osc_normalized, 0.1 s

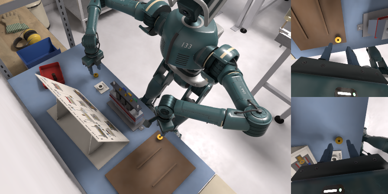R 399 -298 55, 1 0 -100, -99 -15 -1, 44. L 389 214 105, 0 1 -100, -42 -91 -1, 44. Base. Camera 759 438 984, -41 -38 -83, -74 67 6

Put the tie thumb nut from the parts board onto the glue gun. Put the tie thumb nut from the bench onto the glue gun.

[-0.001, 0.001, -0.003, 0.000, 0.000, 0.000, 0.20, -0.001, 0.010, -0.064, 0.002, -0.005, 0.028, 0.21, 0.000, 0.000, 0.000]
